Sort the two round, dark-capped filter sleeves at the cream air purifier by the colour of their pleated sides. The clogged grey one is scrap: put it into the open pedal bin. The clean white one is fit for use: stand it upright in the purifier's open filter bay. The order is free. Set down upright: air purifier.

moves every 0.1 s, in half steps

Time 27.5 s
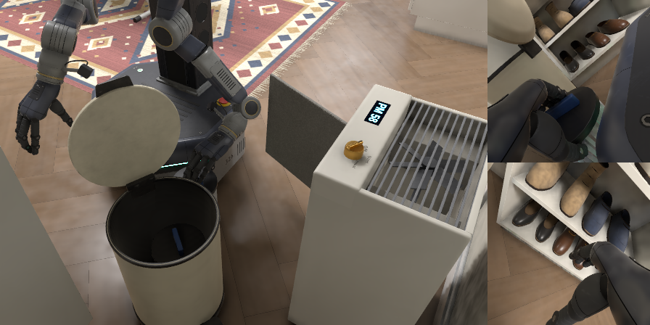C544 R383669452500600500447500415096t515488623i521606624m504606625r487607622l472604602e384632551 L470716466473591468560541568075t516495625i520400626m504410626r488407621l473407608e453628516

L524444481502478501500t500488500r500502500
L534438474502470501500
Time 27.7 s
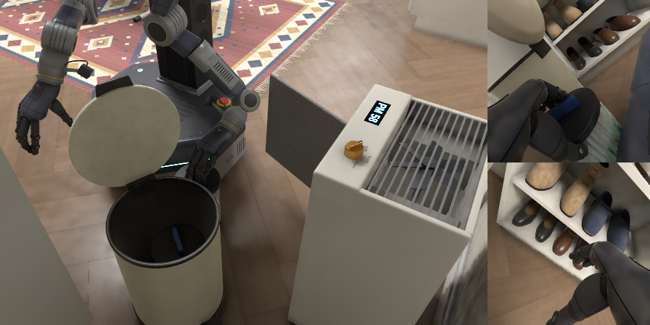C544 R383669452500600500447500415096t515488623i521606624m504606625r487607622l472604602e384632551 L473710464475591468554541574075t516495625i520401626m504410626r487407621l473407608e449627518

L540446472502464501500t500486500m500503500r500503500l500499500
L544456471502464501500t500485500i501502501l500501500
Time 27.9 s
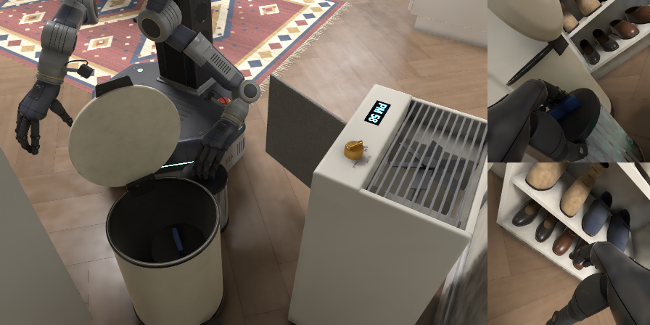C544 R383669452500600500447500415096t515488623i521606624m504606625r487607622l472604602e384632551 L478704460480592466543540581075t516495625i520401626m504410626r487407621l473408608e446625520

L547462468505464503500t500484499m500504499
L549462468505464503500t499483499i501503501m500505499l499499500
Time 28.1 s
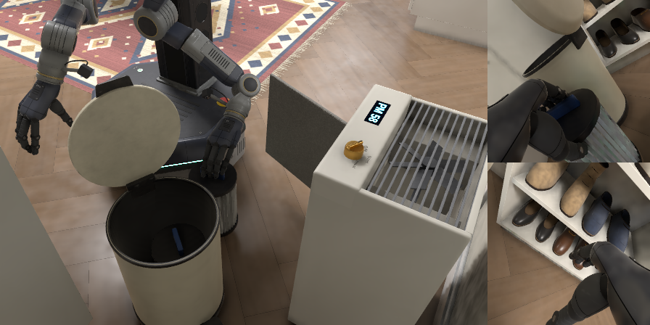C544 R383669452500600500447500415096t515488623i521606624m504606625r487607622l472604602e384632551 L483700457484592466532538587073t517494625i521401626m503410626r487407621l473410609e444624520

L554460464505464503500t499482499i500503501m501506499r500504501e485496490
L562456460505464503500t498482499i500505501m501507499e492500486
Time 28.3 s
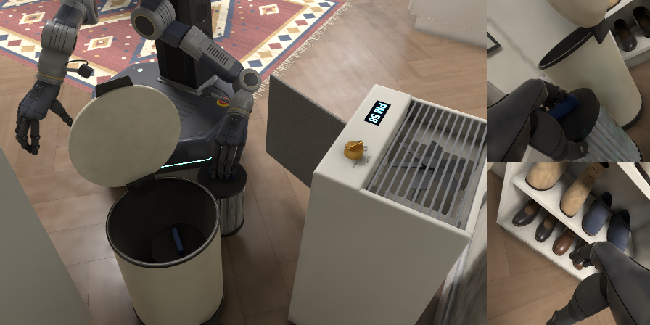C544 R383669452500600500447500415096t515488623i521606624m504606625r487607622l472604602e384632551 L489696453487593466519536591073t517493625i521401626m503409626r487407621l473408608e442624519

L570452454505466503500t498481498e504506484
L575450450505470503500t498480498i500505501m500508499r501503500l500501500
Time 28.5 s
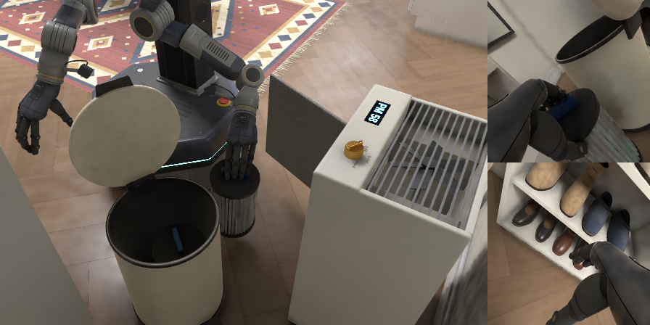C544 R383669452500600500447500415096t515488623i521606624m504606625r487607622l472604602e384632551 L497691448490594467506534594072t517493625i521402627m504409626r487407622l472408608e442624517

L578452451503472503500t498478498
L576454454501474502500e535516490
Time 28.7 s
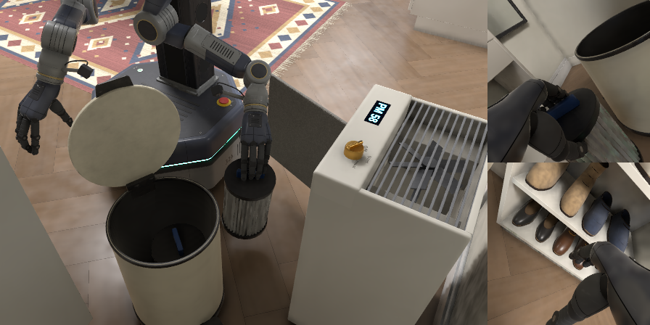C544 R383669452500600500447500415096t515488623i521606624m504606625r487607622l472604602e384632551 L503687444492594467498533595072t516493625i521402627m503409626r487407622l473409608e446626515

L564462460496470499500t499476497i500506501m501509499r500505500l499498499e523508500
L547472468493466498500
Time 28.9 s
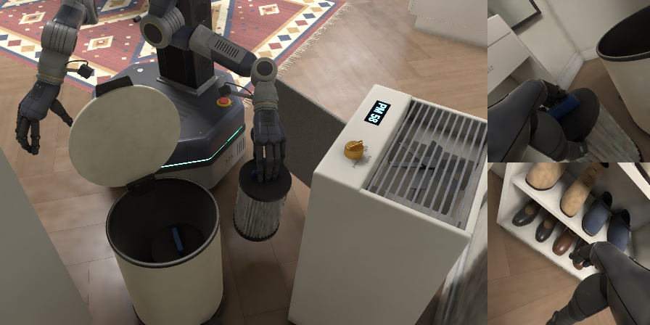C544 R383669452500600500447500415096t515488623i521606624m504606625r487607622l472604602e384632551 L513682438496594466485533593072t517493625i521403627m503409626r487407622l473410609e449627515

L535480476491464496500t499474497i500507502m501510499l499497499
L528484482490464494500t498473497
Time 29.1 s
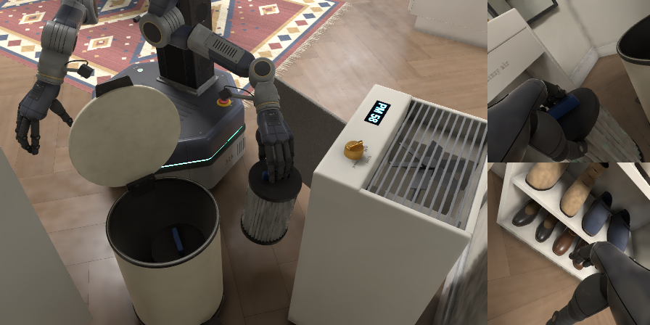C544 R383669452500600500447500415096t515488623i521606624m504606625r487607622l472604602e384632551 L518680435502593463473536589071t517492625i521403627m504409626r487407622l473409609e448627515

L522486483492466492500t498472497i500508502m501511499
L520488484491466490500t499471496r501506500l499499500
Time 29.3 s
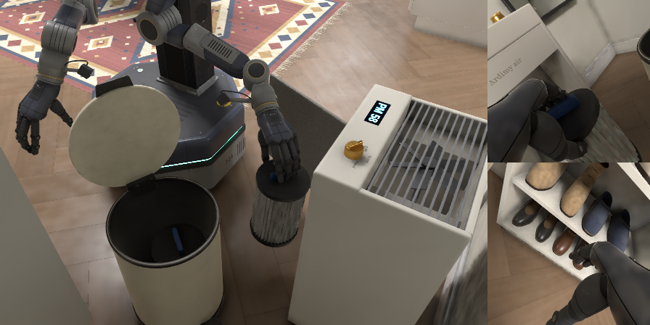C544 R383669452500600500447500415096t515488623i521606624m504606625r487607622l472604602e384632551 L521679433509592461462539584072t516492625i521402626m504409626r487407621l472408608e446626517

L519490486491466490500t499470496i500510502l499500500
L517492487491466490500t500468495i500511502l500501500e494494514
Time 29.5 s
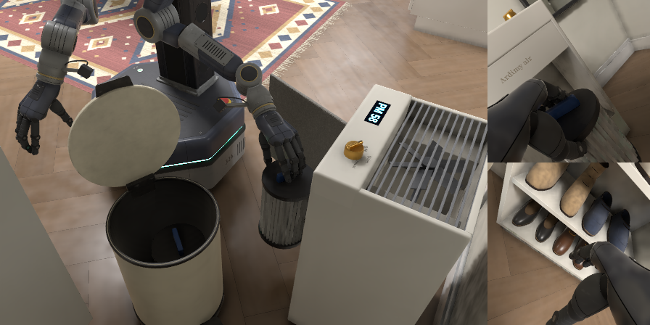C544 R383669452500600500447500415096t515488623i521606624m504606625r487607622l472604602e384632551 L523678431518590460453544577072t516492625i521402627m504410626r488407621l472407608e444625517

L515492486491466490500e497496513
L513492486493466490500t500466494m500512498e494498500
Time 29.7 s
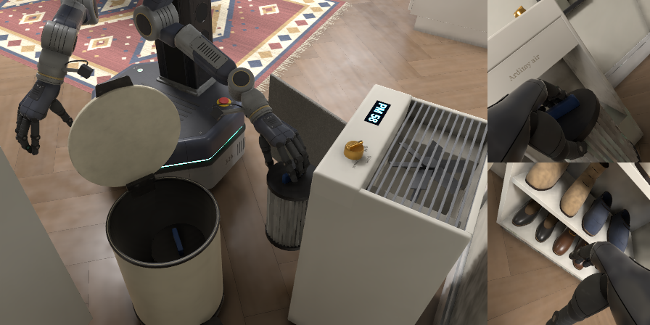C544 R383669452500600500447500415096t515488623i521606624m504606625r487607622l472604602e384632551 L525677430524588460447547571071t516492625i521403627m504410626r488407621l472408608e444625519

L513492488492466488500e490498486
L513492486492466488500e496502487
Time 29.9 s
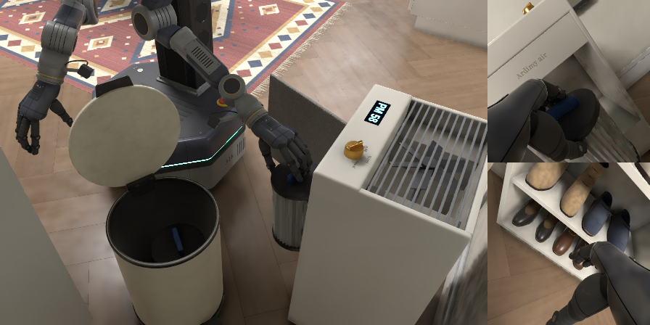C544 R383669452500600500447500415096t515488623i521606624m504606625r487607622l472604602e384632551 L527677428535586462439552560071t516492625i521403627m503409626r488407621l472408608e443624517

L509494489495472489500e509504495
L507496494500478492500e519506503
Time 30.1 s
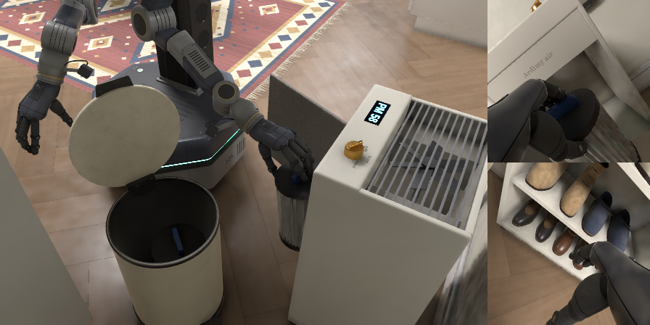C544 R383669452500600500447500415096t515488623i521606624m504606625r487607622l472604602e384632551 L528676427542583465435555552071t516492625i521402627m503409626r488407621l472408608e444625516

L503494497498488494500e516506504
hold
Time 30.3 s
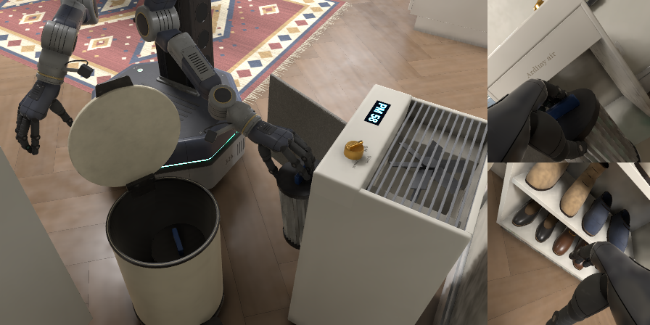C544 R383669452500600500447500415096t515488623i521606624m504606625r487607622l472604602e384632551 L529676426546583467433556549071t516492625i521402627m503409626r488407621l472408608e445625517

L501498502499500498500
hold
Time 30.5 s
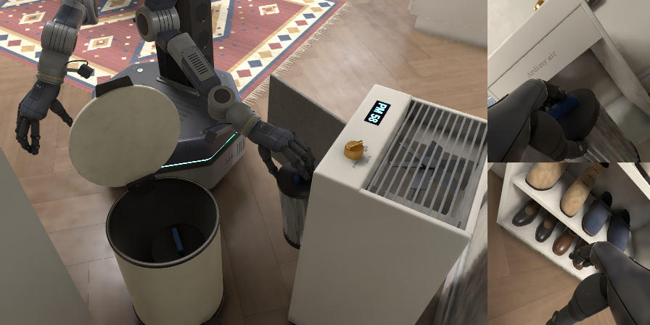C544 R383669452500600500447500415096t515488623i521606624m504606625r487607622l472604602e384632551 L529676426546582467433557548071t516492625i521402627m503409626r488407621l472408608e445626517

hold
L500496500
hold
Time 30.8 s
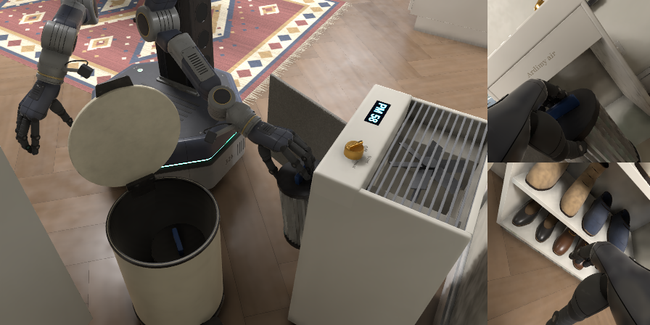C544 R383669452500600500447500415096t515488623i521606624m504606625r487607622l472604602e384632551 L529676426546582467433557548071t516492625i521402627m503409626r488407621l472408608e446626517

L509500493497498497500
L523510479492492492500
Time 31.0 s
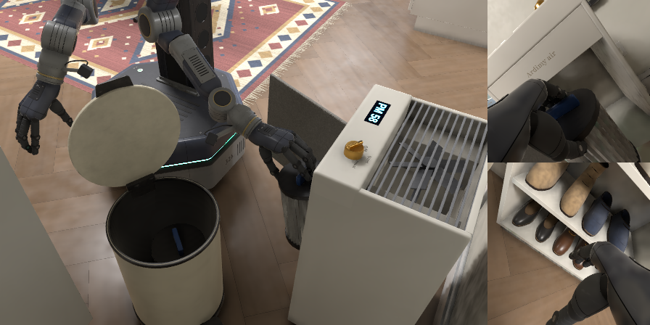C544 R383669452500600500447500415096t515488623i521606624m504606625r487607622l472604602e384632551 L531677425548581466433559546071t516492625i521402627m503409626r488407621l472408608e447626517

L541514462487490489500
L556516449487490489500
